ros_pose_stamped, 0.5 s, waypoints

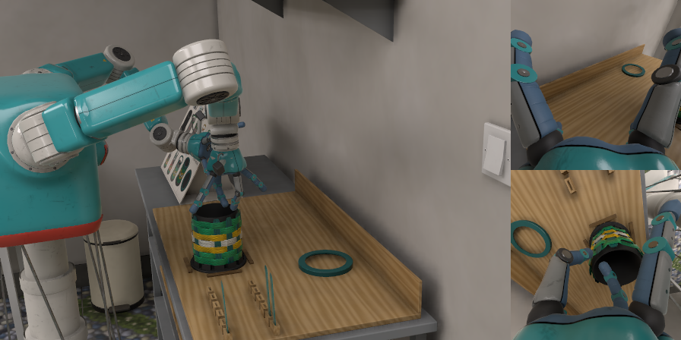R 398 -182 994, 1 -1 -100, -30 95 -2, 17, tips 0 -15 123, 93 0 112, 0 16 123, -96 0 109. L 511 142 1012, 70 -70 -14, -43 -57 70, 126, tips 0 94 109, 92 0 111, 0 -94 110, -95 0 109. Base. Camera -1 -1533 1492, 31 91 -29, 94 -34 -4
right_pose: {position: {x: 0.3980, y: -0.1817, z: 0.9938}, orientation: {x: -0.153, y: 0.988, z: -0.007, w: 0.003}}
right_gripper: {position: 0.0171}
right_thumb: {thumb_x: 0.0000, thumb_y: -0.0150, thumb_z: 0.1232}
right_index: {index_x: 0.0928, index_y: 0.0000, index_z: 0.1115}
right_middle: {middle_x: 0.0000, middle_y: 0.0156, middle_z: 0.1232}
right_ring: {ring_x: -0.0959, ring_y: 0.0000, ring_z: 0.1086}
left_pose: {position: {x: 0.5108, y: 0.1418, z: 1.0119}, orientation: {x: 0.756, y: -0.004, z: 0.463, w: 0.463}}
left_gripper: {position: 0.1261}
left_thumb: {thumb_x: 0.0000, thumb_y: 0.0938, thumb_z: 0.1087}
left_index: {index_x: 0.0921, index_y: 0.0000, index_z: 0.1105}
left_middle: {middle_x: 0.0000, middle_y: -0.0937, middle_z: 0.1095}
left_ring: {ring_x: -0.0946, ring_y: 0.0000, ring_z: 0.1090}
base: {forward: 0.0000, left: 0.0000, turn_left: 0.000}

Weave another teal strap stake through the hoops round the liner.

right_pose: {position: {x: 0.3926, y: -0.3168, z: 0.9922}, orientation: {x: -0.446, y: 0.895, z: -0.004, w: 0.004}}
right_thumb: {thumb_x: 0.0000, thumb_y: -0.0147, thumb_z: 0.1232}
right_index: {index_x: 0.0965, index_y: 0.0000, index_z: 0.1078}
right_middle: {middle_x: 0.0000, middle_y: 0.0159, middle_z: 0.1234}
right_ring: {ring_x: -0.0959, ring_y: 0.0000, ring_z: 0.1091}
left_pose: {position: {x: 0.5106, y: 0.1411, z: 1.0121}, orientation: {x: 0.756, y: -0.004, z: 0.463, w: 0.463}}
left_thumb: {thumb_x: 0.0000, thumb_y: 0.0933, thumb_z: 0.1088}
left_index: {index_x: 0.0938, index_y: 0.0000, index_z: 0.1092}
left_middle: {middle_x: 0.0000, middle_y: -0.0940, middle_z: 0.1092}
left_ring: {ring_x: -0.0940, ring_y: 0.0000, ring_z: 0.1090}
